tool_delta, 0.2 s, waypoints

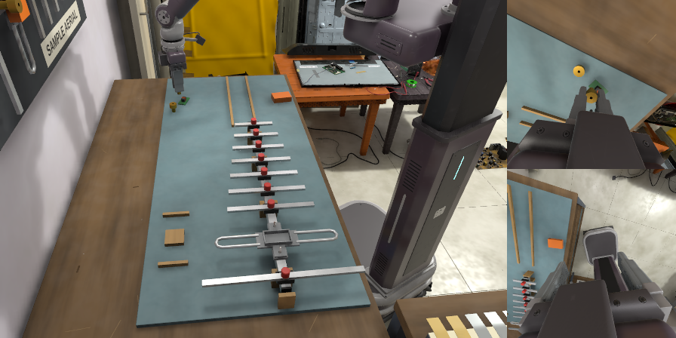R 237 406 1292, 0 100 0, 85 0 53, 94. L -228 587 1145, 1 100 0, -36 0 93, 21. Base. Camera 667, 1 63 78, 100 -2 0

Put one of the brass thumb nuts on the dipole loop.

R499501500500500500500 L499499499500500500479 B485507500
